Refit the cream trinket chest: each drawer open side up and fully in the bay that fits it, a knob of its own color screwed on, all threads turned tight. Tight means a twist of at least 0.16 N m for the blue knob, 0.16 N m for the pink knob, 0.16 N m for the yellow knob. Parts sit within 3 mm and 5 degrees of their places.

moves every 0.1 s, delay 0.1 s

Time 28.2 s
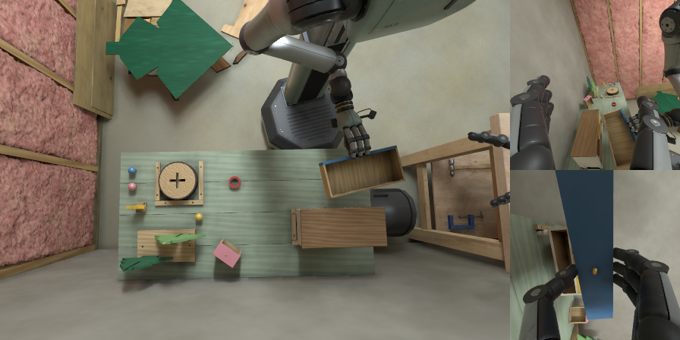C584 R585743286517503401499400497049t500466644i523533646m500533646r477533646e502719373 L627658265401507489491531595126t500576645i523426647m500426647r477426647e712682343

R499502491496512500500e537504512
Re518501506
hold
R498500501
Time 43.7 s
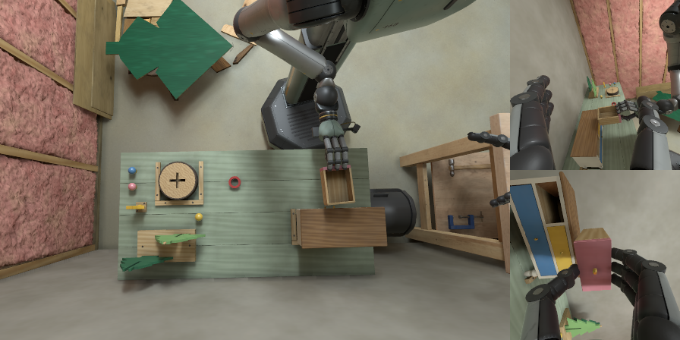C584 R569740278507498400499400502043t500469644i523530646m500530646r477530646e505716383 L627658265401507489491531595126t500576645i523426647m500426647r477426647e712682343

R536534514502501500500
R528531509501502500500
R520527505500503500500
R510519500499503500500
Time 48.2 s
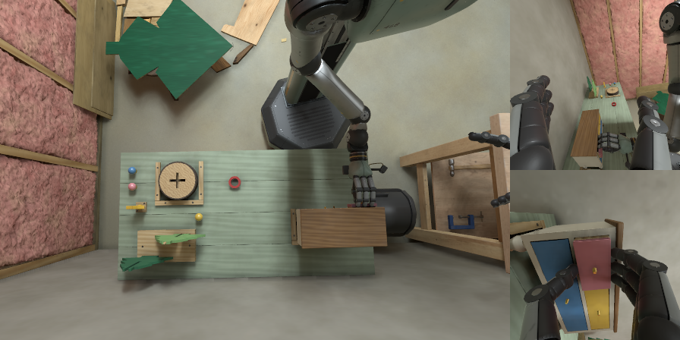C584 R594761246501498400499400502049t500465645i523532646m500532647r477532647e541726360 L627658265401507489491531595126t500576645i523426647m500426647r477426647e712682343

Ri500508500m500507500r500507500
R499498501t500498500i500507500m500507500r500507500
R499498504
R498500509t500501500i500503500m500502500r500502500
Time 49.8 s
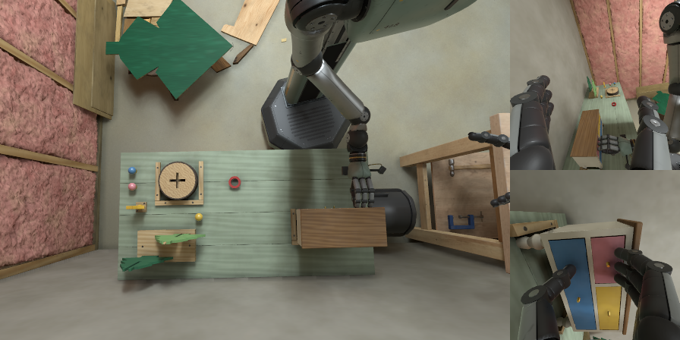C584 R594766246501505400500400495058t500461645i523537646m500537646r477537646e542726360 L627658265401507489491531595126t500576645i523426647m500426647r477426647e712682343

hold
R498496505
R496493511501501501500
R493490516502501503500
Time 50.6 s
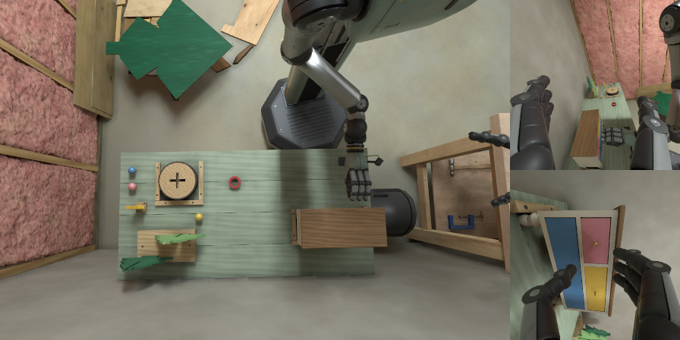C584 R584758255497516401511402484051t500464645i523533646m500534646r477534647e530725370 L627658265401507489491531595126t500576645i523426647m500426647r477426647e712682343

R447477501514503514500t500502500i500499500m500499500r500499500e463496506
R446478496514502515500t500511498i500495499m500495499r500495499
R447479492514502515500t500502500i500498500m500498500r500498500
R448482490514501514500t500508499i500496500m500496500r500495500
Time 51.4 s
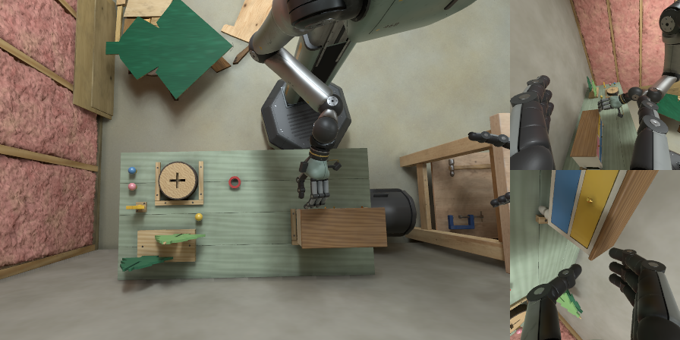C584 R538743249481553417548432445043t500469645i523530647m500530647r477529647e507722366 L627658265401507489491531595126t500576645i523426647m500426647r477426647e712682343

R447493487518497515500e484499469
R446496486520495516500e482497464
R444500485521493517500e477493460
R442505483523491517500e475491463
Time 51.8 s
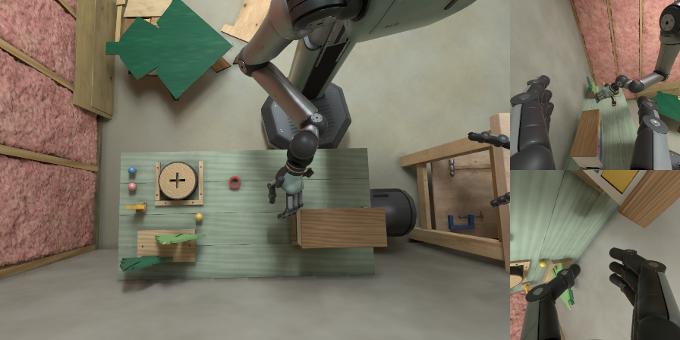C584 R515742243473569433566463435043t500468645i523530647m500530647r477530647e498720352 L627658265401507489491531595126t500576645i523426647m500426647r477426647e712682343

R442509482524490517500e484493470
R443511483525487517500e502500477
R443511484526483515500
R441508487528477513500
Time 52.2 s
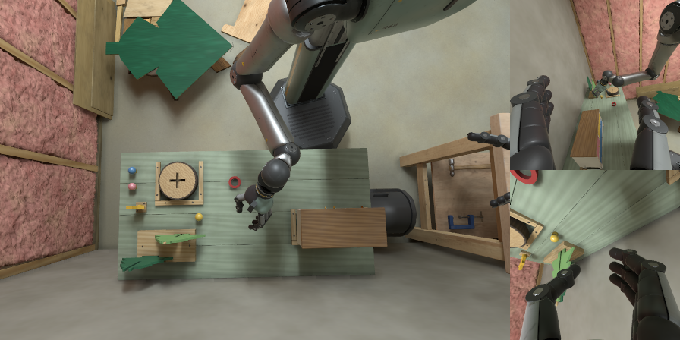C584 R489747235466583456583505445043t500468645i523530647m500530647r477530647e497719342 L626658265401507489491531595126t500576645i523426647m500426647r477426647e712682343

R441503490528472510500
R442496495527467505500
R445490500525463499500
R450494504523461494500
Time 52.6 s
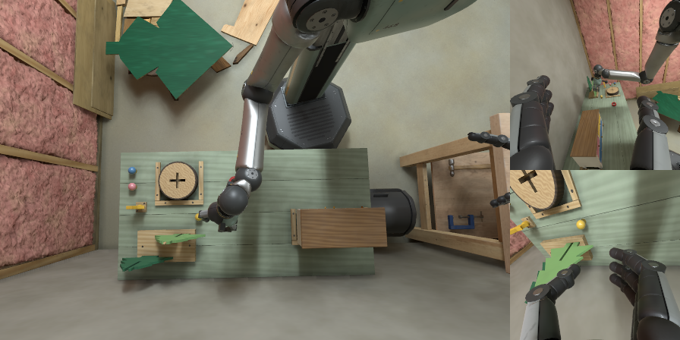C584 R467747233473593476596525489043t500468645i523530647m500530647r477530647e504720331 L627658265401507489491531595126t500576645i523426647m500426647r477426647e712682343

R455504505520462491500
R465522503515468491500
R475539500511476492500
R484547499507484495500
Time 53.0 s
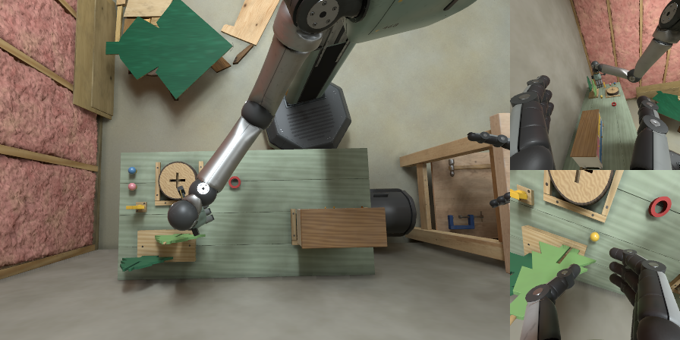C584 R449756234497600495588505548044t500468645i523530647m500530647r477530647e502711309 L626658265401507489491531595126t500576645i523426647m500426647r477426647e712682343

R491545499504491498500
R496538500502495500500
R498529500500497500500e491494497
R499522500500498500500
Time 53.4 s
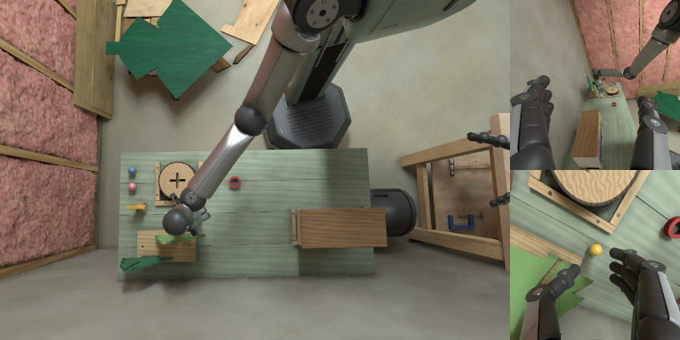C584 R447774233501600500582500557044t500468645i523530647m500530647r477530647e498707306 L626658265401507489491531595126t500576645i523426647m500426647r477426647e712682343

R499518500
R499509500
R500502501
hold
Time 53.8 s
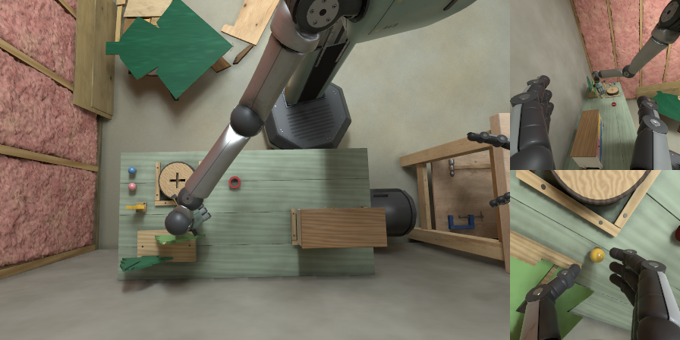C584 R446779233500600500582500557044t500468645i523530647m500530647r477530647e497706306 L626658265401507489491531595126t500576645i523426647m500426647r477426647e712682343

hold
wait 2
R502498502
hold
hold
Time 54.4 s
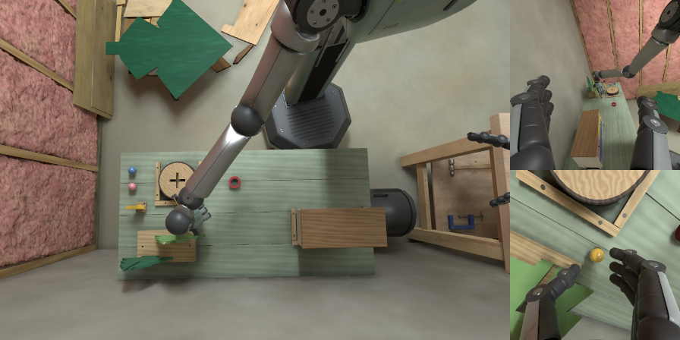C584 R447779233500600500582500557044t500468645i523530647m500530647r477530647e497706306 L626658265401507489491531595126t500576645i523426647m500426647r477426647e712682343

hold
R501506501
R502515501
R503519502
R502519502500500501500t500501500i500498500m500498500r500498500
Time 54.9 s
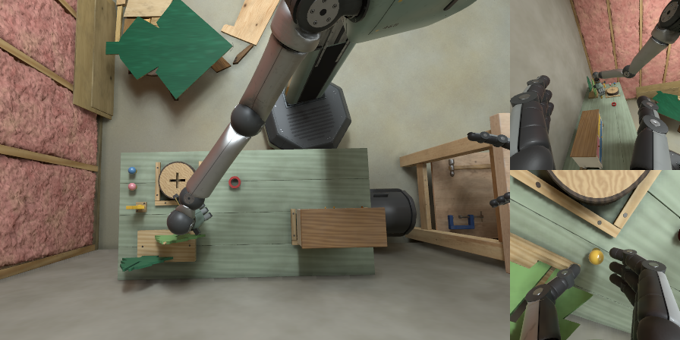C584 R447783233500600500582500557044t500468645i523530647m500530647r477530647e496706306 L626658265401507489491531595126t500576645i523426647m500426647r477426647e712682343

R501517501t500505500i500494500m500494500r500494500
R500513501t500508500i500491500m500491500r500491500
R500506501t500511500i500489500m500489500r500489500
R501501501t500512500i500489500r500489500
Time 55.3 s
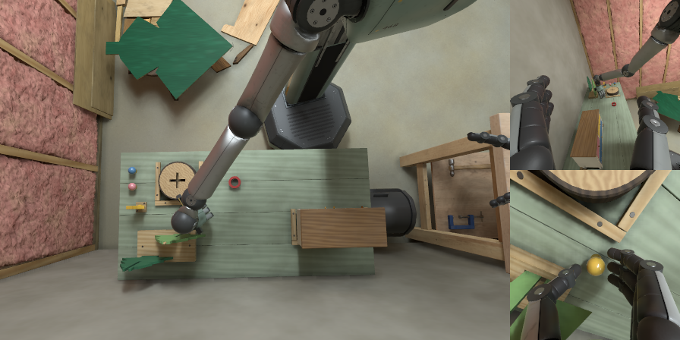C584 R447791233500600500582500557033t500473645i523524647m500524647r477524647e495704304 L626658265401507489491531595126t500576645i523426647m500426647r477426647e712682343

Rt500507501i500494500m500494500r500494500
Rt500501500i500499500m500497499r500499500
Rt500503498i500500499m500495498r500500499
Rt500506497i500498499m500493498r500498499
R501495501t500507497m500494498
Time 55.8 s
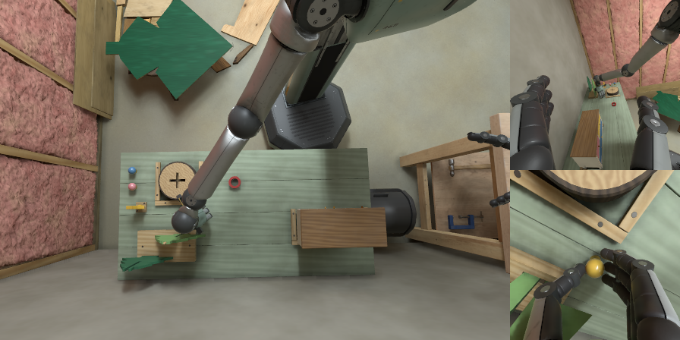C584 R447790233499600500582500557026t500477646i523517647m500521647r477517647e495704304 L626658265401507489491531595126t500576645i523426647m500426647r477426647e712682343

R502486501499500500500t500508497i500497499m500492498r500497499
R503477501498502502500t500507498
R506471501497504505500
R511468500495506508500
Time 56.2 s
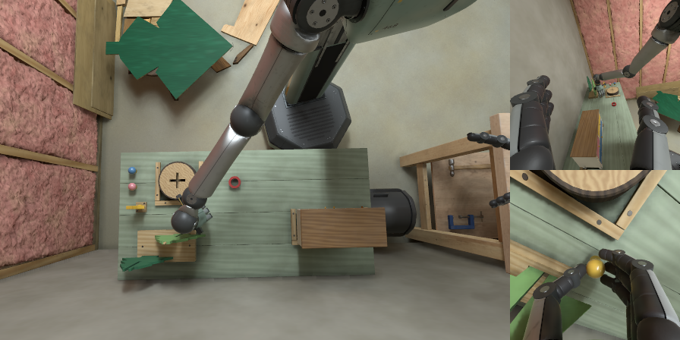C584 R448784233497600498583503556024t500479644i523514646m500521648r477514646e499709309 L626658265401507489491531595126t500576645i523426647m500426647r477426647e712682343

R517469499492508511500
R522473497489511513500
R528476496486515516500
R533481495484516516500
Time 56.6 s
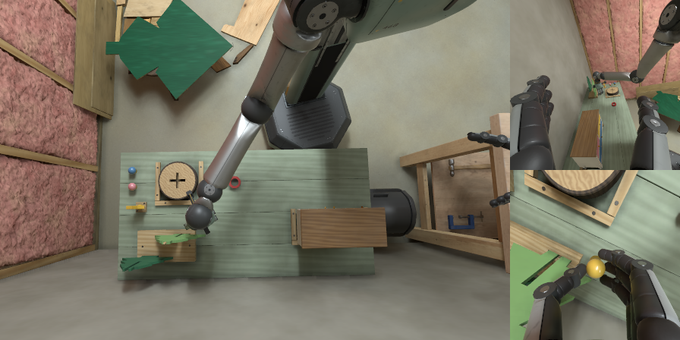C584 R454773232482598489587521545024t500479644i523514645m500521648r477514645e504716319 L626658265401507489491531595126t500576645i523426647m500426647r477426647e712682343

R536487496484515514500
R538491499484513510500
R542494503484511507500
R545496508484507504500
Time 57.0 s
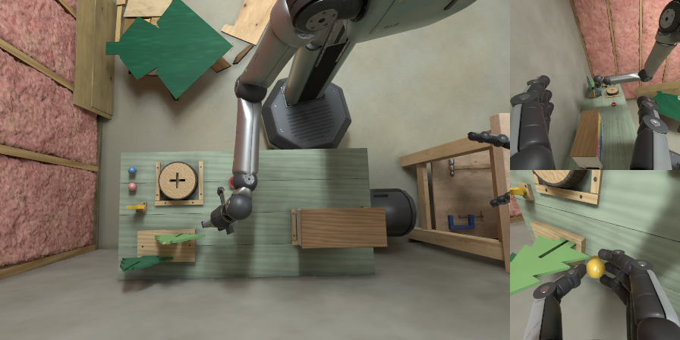C584 R469766229458587473587547516024t500479644i523514645m500522648r477514645e497718334 L627658265401507489491531595126t500576645i523426647m500426647r477426647e712682343

R550499515483504502500
R553502522483499499500
R554504526484494497500e477486510
R553506529484491496500e483489509
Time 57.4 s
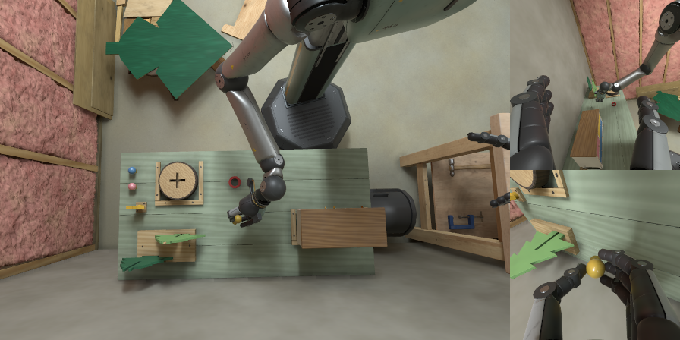C584 R493766236454575453586551498024t500479644i523514645m500522648r477514645e480710341 L626658265401507489491531595126t500576645i523426647m500426647r477426647e712682343

R553507532482488495500e489494513
R551506531480486494500e497500520
R548503528479486494500
R547500526479488493500m500490497
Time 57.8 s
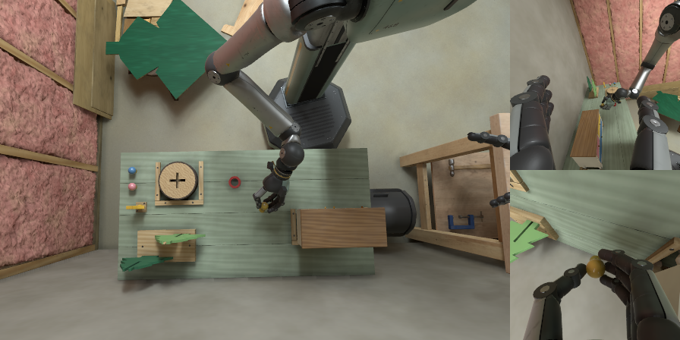C584 R516768248471561427590544500024t500479644i523514645m500522648r477514645e478709349 L627658265401507489491531595126t500576645i523426647m500426647r477426647e712682343

R547497525478489492500
R549493523477490491500
R550489521477492490500
R551486517478493488500
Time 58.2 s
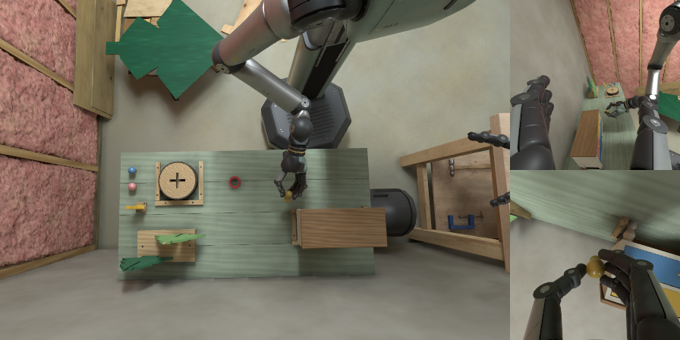C584 R537765258489536407595532501024t500479644i523514645m500521648r477514645e486714358 L627658265401507489491531595126t500576645i523426647m500426647r477426647e712682343

R550484512479494488500
R543487503481496488500
R534492493485497489500
R521497488490497493500
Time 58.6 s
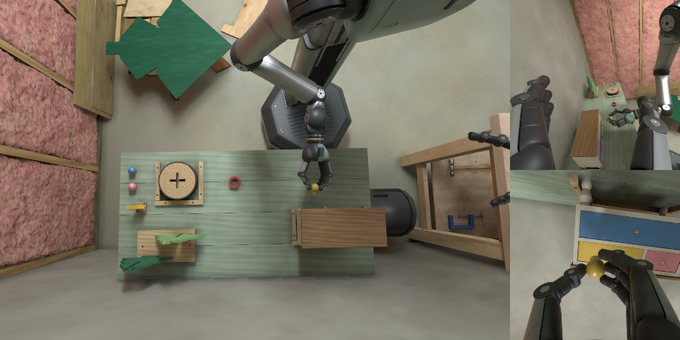C584 R557759261500508400599515501024t500479644i523514645m500521648r477514645e500721359 L627658265401507489491531595126t500576645i523426647m500426647r477426647e712682343

R509501487494498496500e512506487
R502502491
hold
R499499500
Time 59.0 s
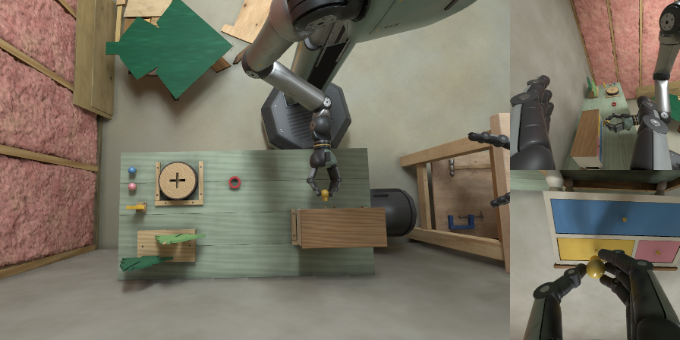C584 R562759256502500400599510502024t500479644i523514645m500521648r477514645e503722356 L627658265401507489491531595126t500576645i523426647m500426647r477426647e712682343

hold
hold
hold
hold
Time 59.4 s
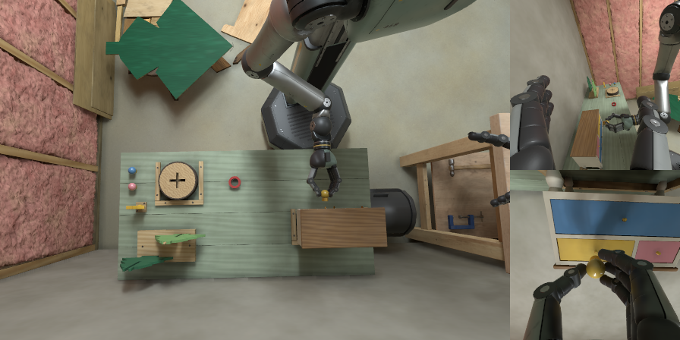C584 R562759256502500400599510502024t500479644i523514645m500521648r477514645e503722356 L627658265401507489491531595126t500576645i523426647m500426647r477426647e712682343

R498500500
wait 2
R499499501
hold
R499500500
R500502496
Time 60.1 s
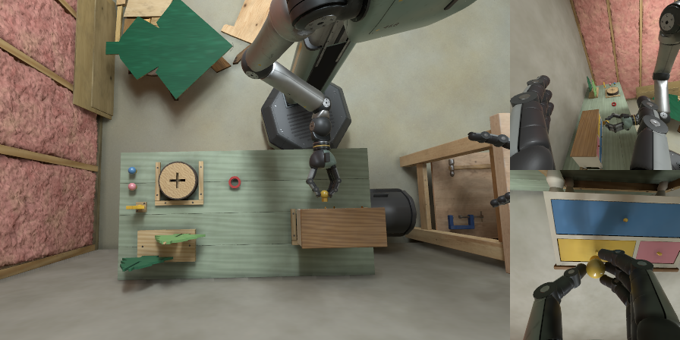C584 R561759255502500400599510502024t500479644i523514645m500521648r477514645e503722355 L627658265401507489491531595126t500576645i523426647m500426647r477426647e712682343

R501504492500499500500
R501503492
R500501494
R500500496500500504500
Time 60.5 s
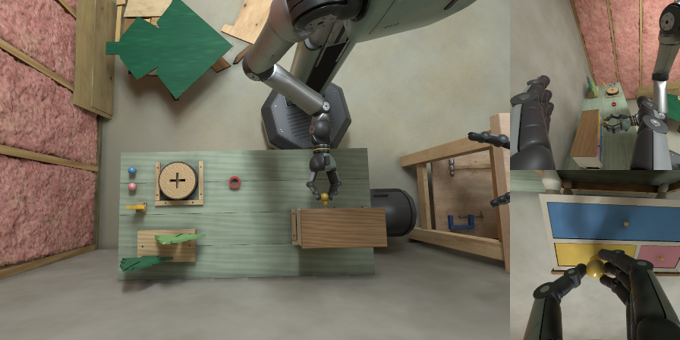C584 R562761252503501400599511503024t500479644i523514645m500521648r477514645e504723353 L627658265401507489491531595126t500576645i523426647m500426647r477426647e712682343

R499499497500500510500
R499499498500500519500
R499499499499500526500
R499499499499500529500
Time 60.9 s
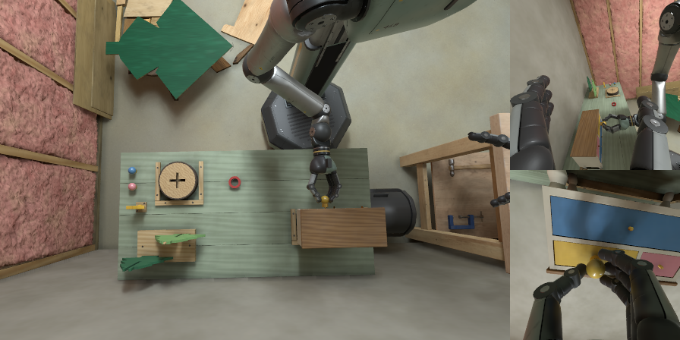C584 R562761251503501400595531503024t500479644i523514645m500521648r477514645e504722351 L627658265401507489491531595126t500576645i523426647m500426647r477426647e712682343

R499499499499500526500
R500499500500500516500
R499499501
hold
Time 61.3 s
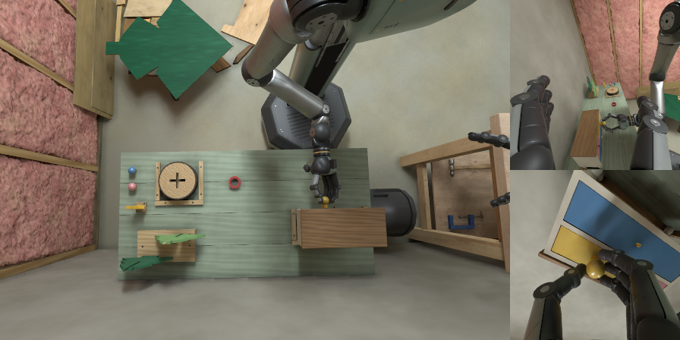C584 R562761250503502400581559503024t500479644i523514645m500521648r477514645e503722349 L627658265401507489491531595126t500576645i523426647m500426647r477426647e712682343

hold
hold
hold
R500499499500501476500t500507498i500499499m500488496r500499499
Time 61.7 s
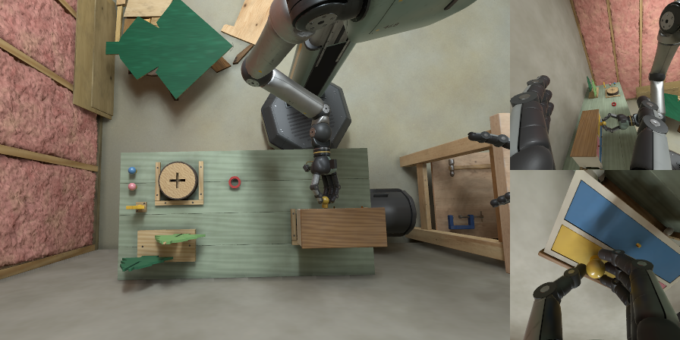C584 R562761250503502400581558503024t500479644i523514645m500521648r477514645e503722349 L627658265401507489491531595126t500576645i523426647m500426647r477426647e712682343

R500500497500502452500r500498500
R500500498500501443500i500499500e511503510
R500499499501500443500r500499500
R500499499501500442500
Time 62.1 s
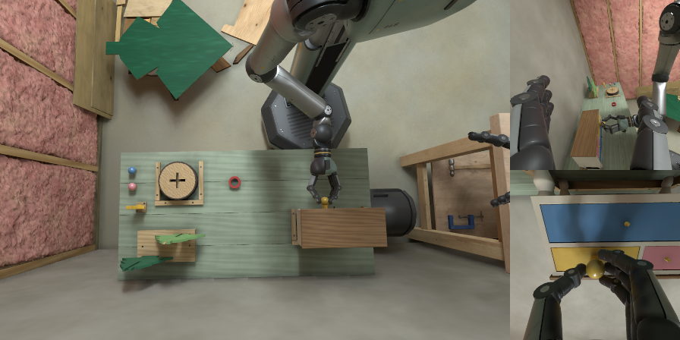C584 R562761249501500400599485501024t500479645i523513645m500521647r477512645e507723354 L627658265401507489491531595126t500576645i523426647m500426647r477426647e712682343

R500500499501500441500
R500500500501499443500
R500499500501499442500e507500512
R500499499501500442500
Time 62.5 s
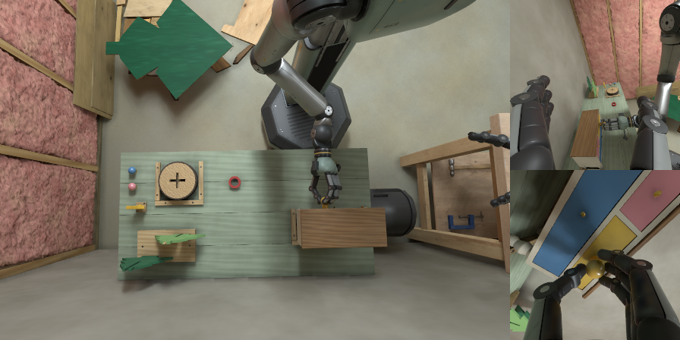C584 R562761249501500400560420500024t500479645i523513645m500521647r477512645e510724360 L627658265401507489491531595126t500576645i523426647m500426647r477426647e712682343

R500499499501500443500
R500499500501499442500
R500499500501499441500
R500499499501500442500e513500513
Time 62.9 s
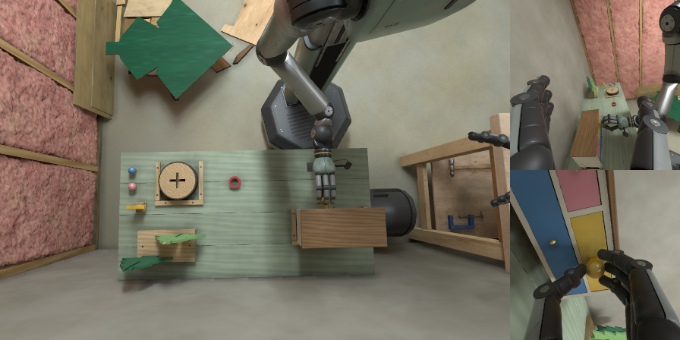C584 R563761249501501400467406499024t500479645i523513645m500521647r477512645e516723368 L627658265401507489491531595126t500576645i523426647m500426647r477426647e712682343

R500498500501500442500
R501498500501500442500
R501498500501499443500
R500498500501499443500
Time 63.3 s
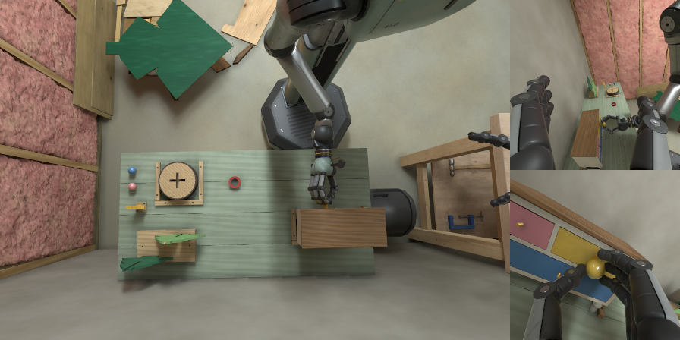C584 R563761249501501400407464499024t500479645i523513645m500521647r477512645e523723375 L627658265401507489491531595126t500576645i523426647m500426647r477426647e712682343

R500498500501500442500t500506499m500491498e517498511
R500498502501500442500t500502499m500497499
R500499504501500450500t500499500m500500499
R500499503500500490500i500501500m500500499r500501500
